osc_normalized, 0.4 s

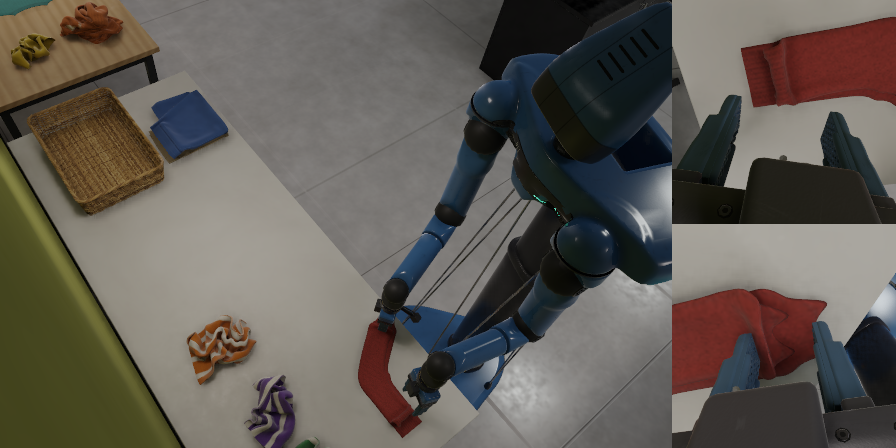R 336 -16 832, 0 0 -100, -58 -82 0, 44. L 371 277 942, 16 6 -98, 2 -100 -6, 64. Base. Camera 845 631 2554, -22 -51 -83, -95 29 8

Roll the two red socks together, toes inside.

[0.036, 0.041, 0.001, 0.054, -0.029, 0.000, -0.02, 0.000, 0.000, 0.000, 0.000, 0.000, 0.000, -0.37, 0.000, 0.000, 0.000]
